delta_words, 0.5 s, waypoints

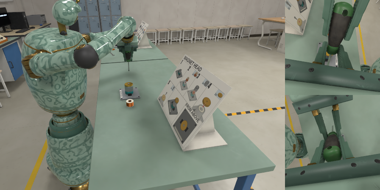R -91 292 1033, -5 85 53, 100 1 8, 33. L -93 326 1057, 6 59 -81, -100 -1 -8, 26. Base. Camera 540, -1 48 88, 100 2 0

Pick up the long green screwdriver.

R right 0 tipaway 0 close 33 L right 0 tipaway 0 open 30 B500500500
